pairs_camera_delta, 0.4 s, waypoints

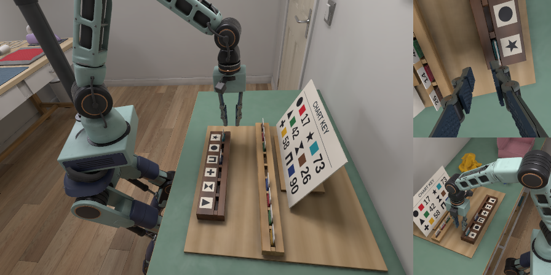R 85 -62 784, 10 75 66, -99 -1 16, 28. Camera 592, -9 -75 -66

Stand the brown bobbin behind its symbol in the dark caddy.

position x=+114 y=-26 z=+26
